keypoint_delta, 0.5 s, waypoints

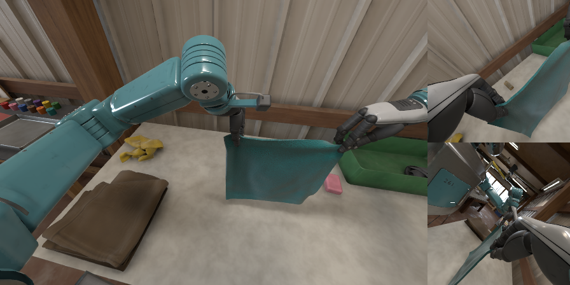R 293 257 272, -42 91 3, -91 -42 4, 0, tips 13 39 125, 22 48 125, 5 44 124. L 62 278 323, 15 98 -10, -30 -5 -95, 0, tips 15 -37 125, 22 -49 125, 4 -49 126. Base. Head 18 42. Camera 580, 0 67 74, 100 0 0

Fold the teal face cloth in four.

R501500501499500499499500499t503515494i498492497m499500500 L500500500498500496501500504t501486495i499509496m500505497 B500500500 E499500
